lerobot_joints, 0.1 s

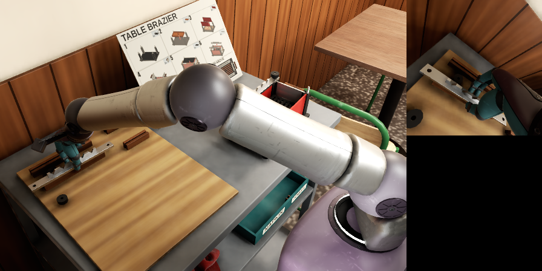R joints -40 62 -29 62 14 27 22, 712 276 42, -1 -1 -100, 100 1 -1, 18, tips 16 29 124, 24 62 126, 6 62 125, -10 43 56, -22 42 51. Torso joints 680. Base. Camera -28 526 738, 54 -53 -65, -71 -71 0
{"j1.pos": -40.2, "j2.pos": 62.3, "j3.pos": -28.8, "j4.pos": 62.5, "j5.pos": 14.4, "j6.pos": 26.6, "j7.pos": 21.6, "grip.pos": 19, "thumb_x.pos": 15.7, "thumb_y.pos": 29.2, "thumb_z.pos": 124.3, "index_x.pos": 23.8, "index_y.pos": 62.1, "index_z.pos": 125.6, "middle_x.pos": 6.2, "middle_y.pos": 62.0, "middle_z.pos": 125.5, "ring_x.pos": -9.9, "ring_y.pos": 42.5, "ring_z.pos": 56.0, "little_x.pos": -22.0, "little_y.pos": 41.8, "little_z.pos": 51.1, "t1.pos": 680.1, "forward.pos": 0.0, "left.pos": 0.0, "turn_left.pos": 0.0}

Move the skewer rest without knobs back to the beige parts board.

{"j1.pos": -40.1, "j2.pos": 62.4, "j3.pos": -28.8, "j4.pos": 62.3, "j5.pos": 14.4, "j6.pos": 26.7, "j7.pos": 21.6, "grip.pos": 23, "thumb_x.pos": 15.7, "thumb_y.pos": 26.2, "thumb_z.pos": 124.3, "index_x.pos": 24.8, "index_y.pos": 65.1, "index_z.pos": 125.6, "middle_x.pos": 6.2, "middle_y.pos": 65.0, "middle_z.pos": 125.5, "ring_x.pos": -9.9, "ring_y.pos": 42.7, "ring_z.pos": 55.9, "little_x.pos": -21.7, "little_y.pos": 41.9, "little_z.pos": 51.2, "t1.pos": 680.1, "forward.pos": 0.0, "left.pos": 0.0, "turn_left.pos": 0.0}
